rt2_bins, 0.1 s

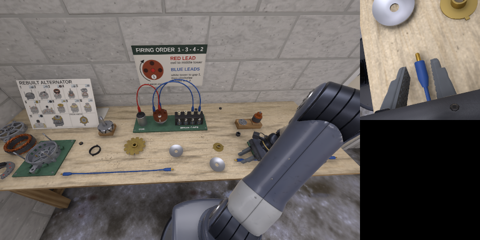R 349 -185 32, 1 59 -81, 100 -2 0, 32. Base. Head -2 46. Camera 21 149 663, 69 -3 -72, -4 -100 0

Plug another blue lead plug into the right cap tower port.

0 128 128 125 128 128 128 180 128 128 128 128 128
